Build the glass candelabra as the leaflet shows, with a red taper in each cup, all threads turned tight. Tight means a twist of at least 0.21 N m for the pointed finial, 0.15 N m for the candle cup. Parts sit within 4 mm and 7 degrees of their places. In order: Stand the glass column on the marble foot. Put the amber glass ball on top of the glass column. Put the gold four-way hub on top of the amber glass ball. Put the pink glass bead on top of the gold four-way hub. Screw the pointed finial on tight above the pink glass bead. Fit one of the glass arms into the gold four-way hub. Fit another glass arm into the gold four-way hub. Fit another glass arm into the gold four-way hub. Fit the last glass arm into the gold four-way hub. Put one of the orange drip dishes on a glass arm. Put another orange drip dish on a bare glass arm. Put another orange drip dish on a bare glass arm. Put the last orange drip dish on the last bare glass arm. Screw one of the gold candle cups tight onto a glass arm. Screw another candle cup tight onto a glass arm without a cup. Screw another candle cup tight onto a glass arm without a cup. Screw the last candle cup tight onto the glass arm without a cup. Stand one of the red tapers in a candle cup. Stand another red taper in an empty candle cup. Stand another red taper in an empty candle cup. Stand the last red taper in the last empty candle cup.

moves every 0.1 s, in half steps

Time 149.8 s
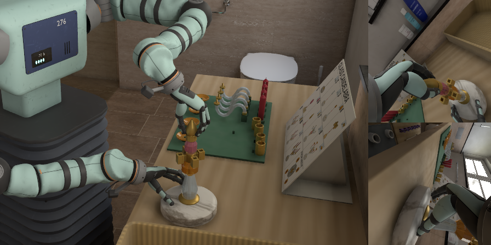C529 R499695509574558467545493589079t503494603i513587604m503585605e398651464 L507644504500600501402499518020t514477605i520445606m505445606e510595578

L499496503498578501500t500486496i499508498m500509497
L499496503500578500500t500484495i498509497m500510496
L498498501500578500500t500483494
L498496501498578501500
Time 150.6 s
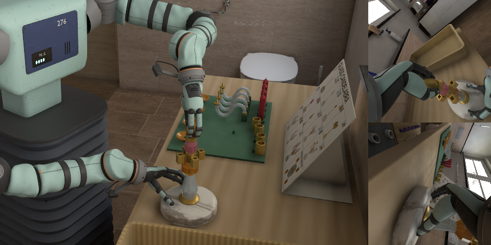C529 R499695509574558468545492589079t503494603i513587604m503585605e398651464 L507644504500600501481499598019t513477604i520445605m505444606e514608600

L500496500499578503500
L500496500499578503500
L501496502500578500500
L498496501500578500500
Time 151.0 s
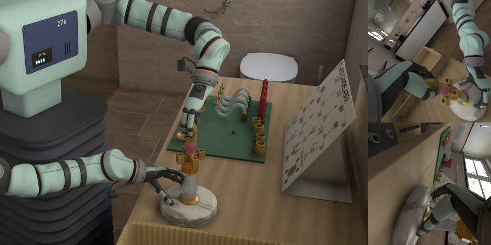C529 R499695509574558467545492589079t503494603i513587604m503585605e398651464 L507644505500600500539500592019t514477604i520445605m505444606e513611596

L498496501500578500500
L500496500500578500500
L500496500500578500500
L498496501500576500500
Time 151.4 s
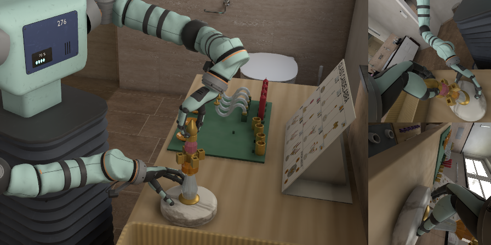C529 R499695509574558467545492589079t503494603i513587604m503585605e398651464 L507644505499600500584501554019t513477604i520446605m505445606e510610584

L498496501500564500500
L500496500502546499500t500487496i499507498m500508497
L500496500501526497500t500495499i500502499m500502499
Lt500501500i500499500m500499500
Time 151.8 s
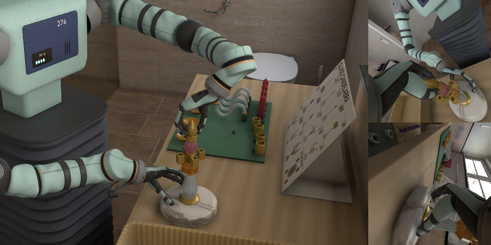C529 R499695509574558468545492589079t503494603i513587604m503585605e398651464 L507644505499600500598501520020t514478604i520446605m505445605e507607574

L499496503i500498500m500498500
L499496503502500499500t499501500i500498500m500498500
Lt499501500i500498500m500497500
L500498500t500505500i500494500m500494500
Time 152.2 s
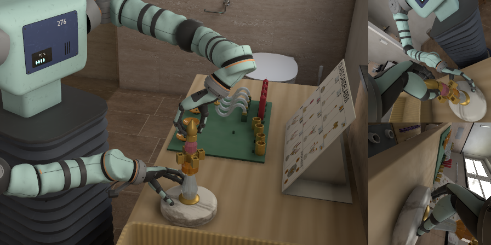C529 R499695509574558468545492589079t503494603i513587604m503585605e398651464 L507643505499600500598501519025t513480604i520443605m505442606e507606574

Lt500511500i500490500m500490500
hold
Lt500505500
hold
